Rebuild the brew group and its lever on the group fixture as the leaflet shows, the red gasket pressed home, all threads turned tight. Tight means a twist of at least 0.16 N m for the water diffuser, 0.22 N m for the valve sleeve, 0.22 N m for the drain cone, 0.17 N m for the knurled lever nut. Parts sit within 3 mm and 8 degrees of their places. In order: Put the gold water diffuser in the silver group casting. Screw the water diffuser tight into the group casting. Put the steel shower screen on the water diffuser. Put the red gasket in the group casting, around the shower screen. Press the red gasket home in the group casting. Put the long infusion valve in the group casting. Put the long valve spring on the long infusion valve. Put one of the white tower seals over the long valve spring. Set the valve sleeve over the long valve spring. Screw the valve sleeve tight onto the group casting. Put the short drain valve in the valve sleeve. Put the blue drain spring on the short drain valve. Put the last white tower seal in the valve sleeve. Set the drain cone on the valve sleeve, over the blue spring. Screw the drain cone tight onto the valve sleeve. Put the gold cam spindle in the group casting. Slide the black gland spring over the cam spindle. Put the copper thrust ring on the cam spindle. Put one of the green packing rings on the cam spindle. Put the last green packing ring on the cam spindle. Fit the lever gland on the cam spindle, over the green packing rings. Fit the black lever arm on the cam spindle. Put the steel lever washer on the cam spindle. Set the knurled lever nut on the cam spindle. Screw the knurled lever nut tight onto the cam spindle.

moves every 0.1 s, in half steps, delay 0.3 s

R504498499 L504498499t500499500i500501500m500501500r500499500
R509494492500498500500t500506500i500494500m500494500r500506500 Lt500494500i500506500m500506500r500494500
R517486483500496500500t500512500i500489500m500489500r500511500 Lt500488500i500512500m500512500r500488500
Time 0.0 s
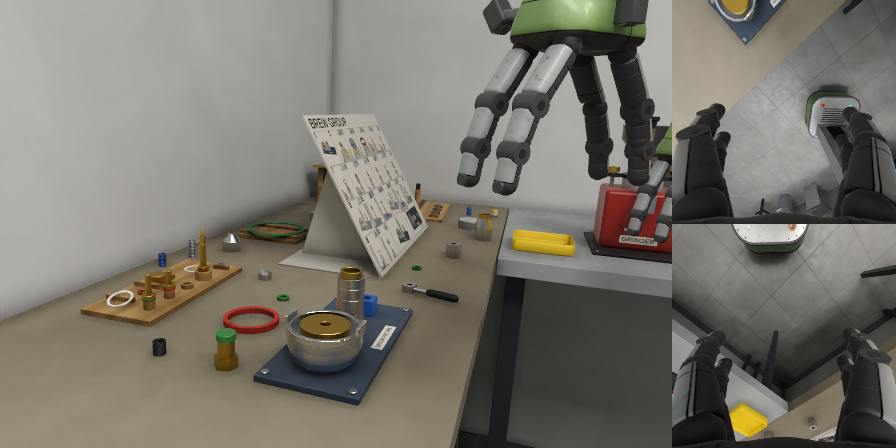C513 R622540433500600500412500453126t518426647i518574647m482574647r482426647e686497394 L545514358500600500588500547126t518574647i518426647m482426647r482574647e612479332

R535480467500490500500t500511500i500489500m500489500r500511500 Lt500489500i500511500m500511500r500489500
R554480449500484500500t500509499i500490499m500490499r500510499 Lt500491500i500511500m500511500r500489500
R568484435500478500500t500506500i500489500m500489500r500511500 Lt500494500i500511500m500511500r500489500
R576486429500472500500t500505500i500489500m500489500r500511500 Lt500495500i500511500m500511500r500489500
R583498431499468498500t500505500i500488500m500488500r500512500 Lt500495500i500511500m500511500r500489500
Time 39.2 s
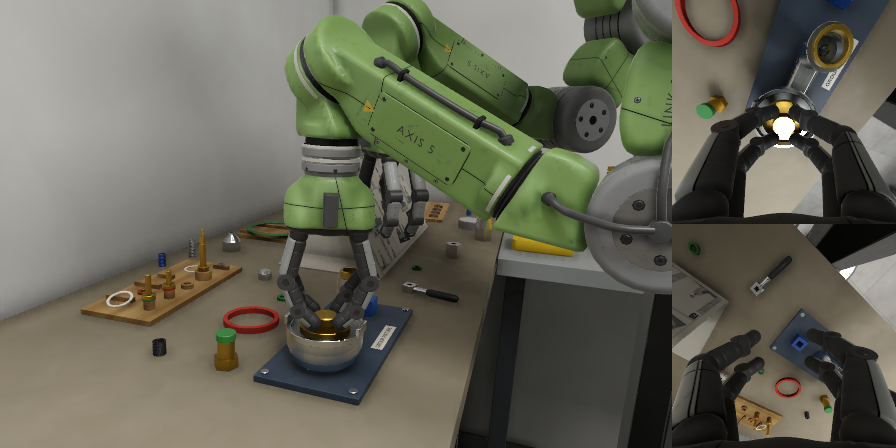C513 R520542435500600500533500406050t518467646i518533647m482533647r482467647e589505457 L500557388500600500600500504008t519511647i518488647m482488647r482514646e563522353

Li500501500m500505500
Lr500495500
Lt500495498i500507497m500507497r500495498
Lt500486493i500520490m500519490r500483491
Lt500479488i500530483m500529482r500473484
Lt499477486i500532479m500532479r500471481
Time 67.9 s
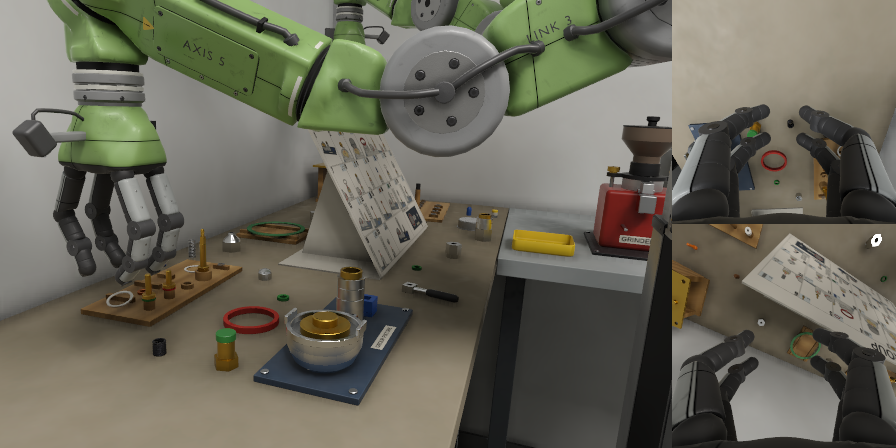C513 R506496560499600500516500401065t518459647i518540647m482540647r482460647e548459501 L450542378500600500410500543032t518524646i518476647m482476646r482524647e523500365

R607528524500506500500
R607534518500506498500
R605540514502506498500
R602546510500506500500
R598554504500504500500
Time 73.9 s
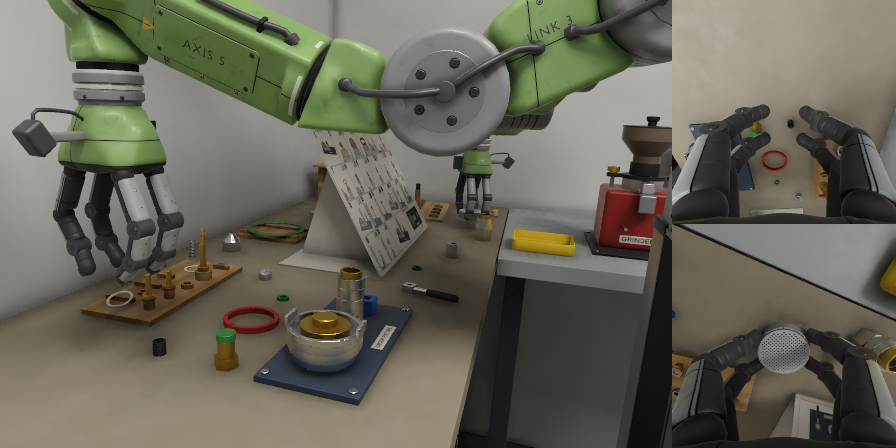C513 R585564569500600500504500400046t519469647i518531646m482531646r482468646e582499492 L450542378500600500410500543032t518524646i518476647m482476646r482524647e523500365

R502448506
R503422520
R502408532
R499396546
R495398550
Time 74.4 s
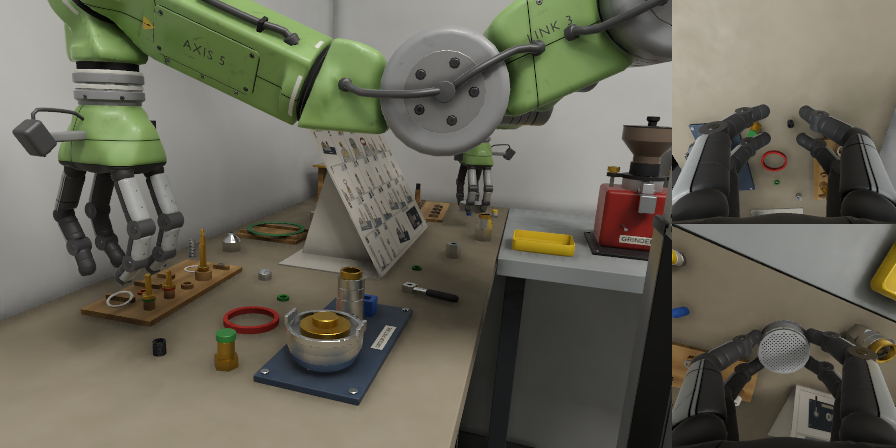C513 R585557570500600500504500400046t519469647i518531646m482531646r482468646e582497492 L450542378500600500410500543032t518524646i518476647m482476646r482524647e523500365

R487400553
R477402553
R465402548
R454406541
R440410531
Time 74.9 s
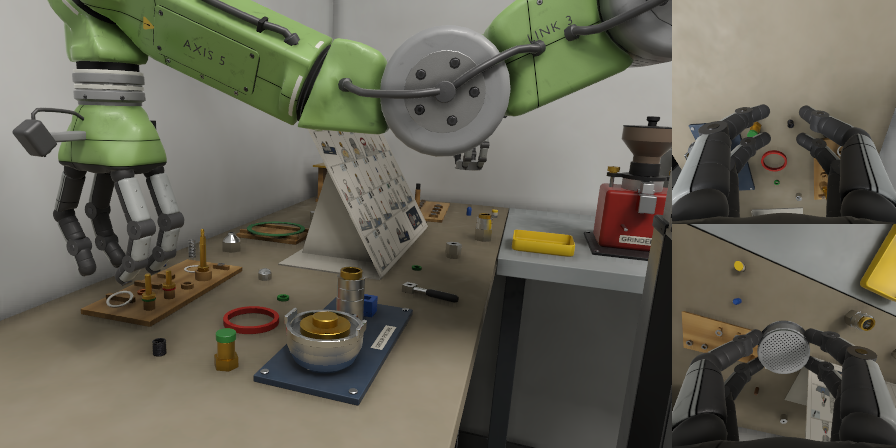C513 R583532583500600500504500400045t519469647i518530646m482531646r482468646e582483505 L450542378500600500410500543032t518524646i518476647m482476646r482524647e523500365

R429418520
R416428505
R406438493
R401448480
R400458468500498502500
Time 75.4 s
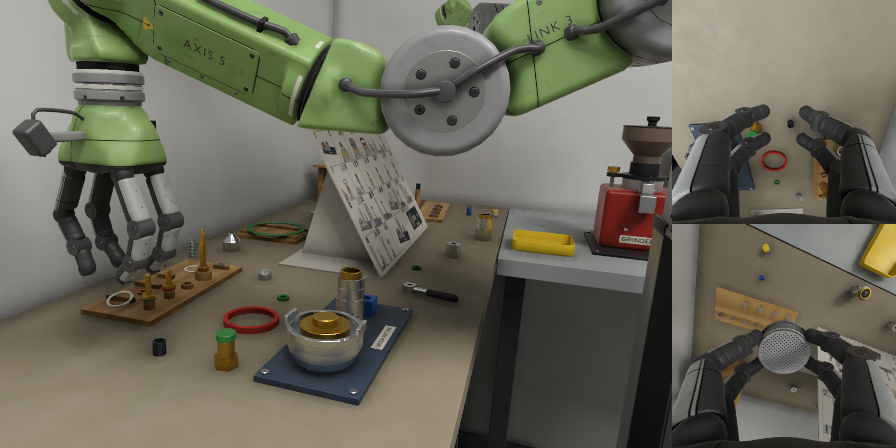C513 R568510592500600500504500400045t519469647i518530646m482531646r482468646e576466516 L450542378500600500410500543032t518524646i518476647m482476646r482524647e523500365

R400468458500498502500
R403476450
R403482444
R405486438500498500500
R408492435
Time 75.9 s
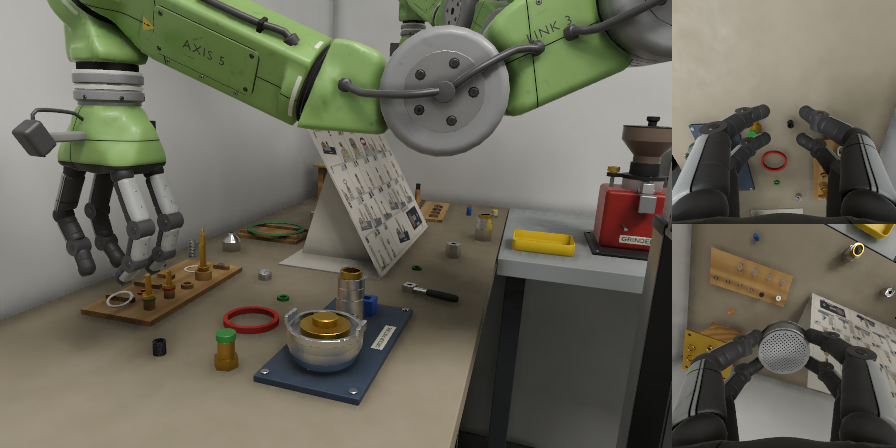C513 R542499585500600500505500400045t519469647i518530646m482531646r482468646e564459515 L450542378500600500410500543032t518524646i518476647m482476646r482524647e523500365

R410496431
R414500427500498502500
R416502423
R418506419
R420508419498498500500
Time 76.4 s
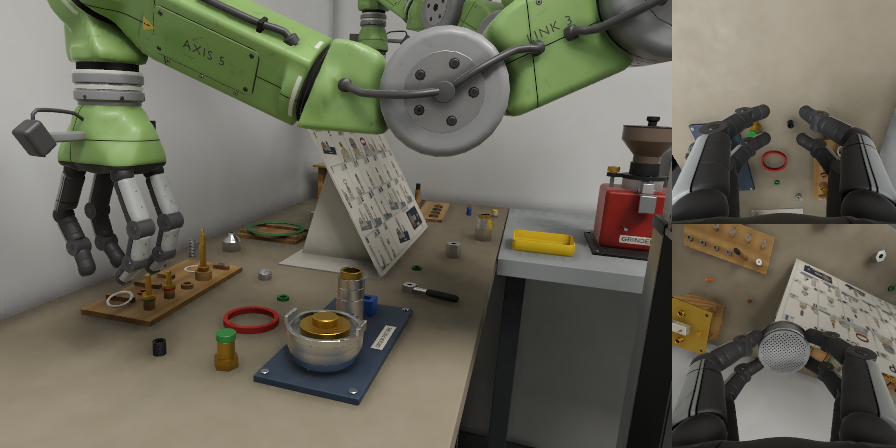C513 R520497571500600500506500400045t519469647i518530646m482531646r482468646e554460506 L450542378500600500410500543032t518524646i518476647m482476646r482524647e523500365

R425512416
R427514414
R431516412500498502500
R433516410
R437518408498498500500
